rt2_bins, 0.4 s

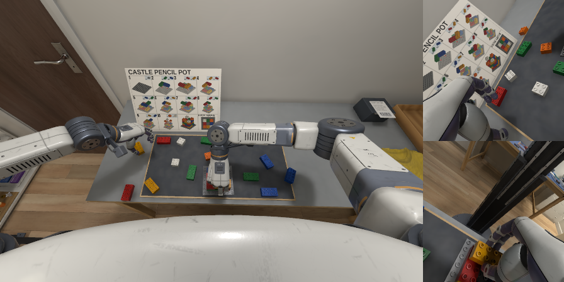R 314 -50 67, -2 -3 -100, -100 6 2, 26, tips 15 23 124, 24 64 126, 6 65 125, -10 42 56, -22 42 51. L 451 261 141, 0 0 -100, -82 57 0, 54, tips 15 -12 125, 24 -81 126, 7 -82 125, -10 -40 66, -21 -39 59. Base. Head -1 58. Camera 119 -1 695, 53 -1 -85, -2 -100 0

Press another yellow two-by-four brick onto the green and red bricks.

0 128 129 123 128 128 128 225 128 128 128 128 128 128 128 128 128 128 128 128 128 128 128 128 128 128 128 128 128 111 128 128 128 128 128 128 128 128 128 128 128 128 128 128 128 128 128 128 128 128
